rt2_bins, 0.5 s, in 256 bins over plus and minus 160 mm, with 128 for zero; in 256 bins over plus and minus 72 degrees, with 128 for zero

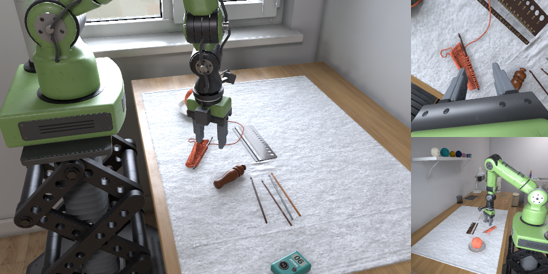R 335 -92 57, 8 9 -99, 78 -63 1, 50. Camera 133 -842 584, 20 81 -56, 97 -24 0

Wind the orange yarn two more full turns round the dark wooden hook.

0 155 155 129 136 122 118 118
